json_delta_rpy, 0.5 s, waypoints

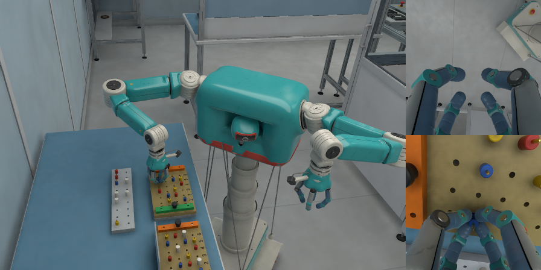R 371 -236 46, 0 0 -100, 100 9 0, 9, tips 0 -12 124, 12 0 123, 0 11 124, -11 0 124. L 418 353 243, 1 0 -100, 0 -100 0, 32, tips 0 22 123, 22 0 123, 0 -23 124, -23 0 123. Base. Camera 1323 415 1045, -74 -36 -56, -46 89 4

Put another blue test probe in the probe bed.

{"right": {"position": {"x": 2.5, "y": -7.7, "z": 24.4}, "grip": 0.18, "thumb": {"thumb_x": 0.0, "thumb_y": -6.3, "thumb_z": 0.0}, "index": {"index_x": 6.4, "index_y": 0.0, "index_z": 0.0}, "middle": {"middle_x": 0.0, "middle_y": 7.9, "middle_z": -0.1}, "ring": {"ring_x": -7.4, "ring_y": 0.0, "ring_z": -0.1}}, "left": {"position": {"x": 0.1, "y": 0.0, "z": -0.1}, "thumb": {"thumb_x": 0.0, "thumb_y": 0.1, "thumb_z": 0.0}, "index": {"index_x": 0.1, "index_y": 0.0, "index_z": 0.0}, "middle": {"middle_x": 0.0, "middle_y": -0.1, "middle_z": 0.0}, "ring": {"ring_x": -0.1, "ring_y": 0.0, "ring_z": 0.0}}}
